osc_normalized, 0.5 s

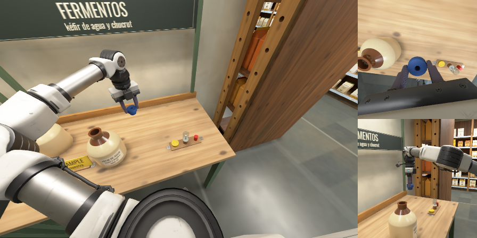R 732 151 279, 0 0 -100, 52 -85 0, 47. Base. Camera 250 -12 669, 69 -10 -72, -15 -99 0

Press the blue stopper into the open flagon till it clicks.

[-0.282, 0.664, 0.125, -0.004, -0.005, 0.045, 0.36, 0.000, 0.000, 0.000]
